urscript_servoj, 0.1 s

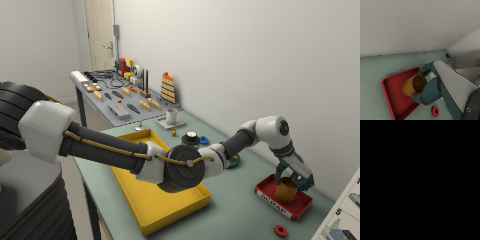R joints 31 61 51 18 -76 62, 347 -809 72, 0 0 -100, -4 -100 0, 50, tips 15 14 125, 24 79 126, 6 79 125, -10 42 56, -22 42 51. Torso joints 319. Base. Camera -242 -536 552, 87 16 -47, 22 -97 8
servoj([0.5420, 1.0586, 0.8850, 0.3199, -1.3221, 1.0765])
rq_move(123)
set_thumb([0.015, 0.014, 0.125])
set_index([0.024, 0.079, 0.126])
set_middle([0.006, 0.079, 0.125])
set_ring([-0.010, 0.042, 0.056])
set_little([-0.022, 0.042, 0.051])
set_torso([0.319])
set_base([0.000, 0.000, 0.0000])

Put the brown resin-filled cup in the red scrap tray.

servoj([0.5362, 1.0605, 0.8910, 0.3237, -1.3251, 1.0791])
rq_move(119)
set_thumb([0.015, 0.013, 0.125])
set_index([0.024, 0.080, 0.126])
set_middle([0.006, 0.080, 0.125])
